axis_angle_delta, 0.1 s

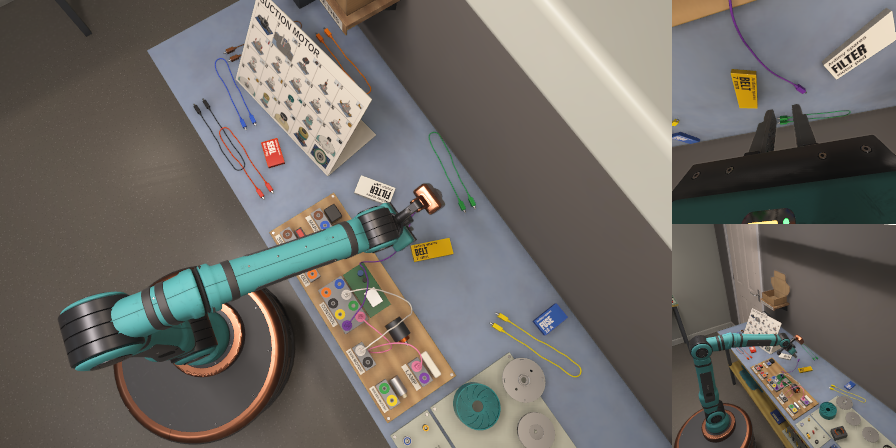R 643 -352 122, 44 -19 -88, 39 92 -1, 24. Base. Camera 328 -370 1268, 18 14 -97, 57 -82 -1

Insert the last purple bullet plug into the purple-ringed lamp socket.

position: 3.6 0.0 -1.1; rotation: -0.10 -0.53 0.84 19.6
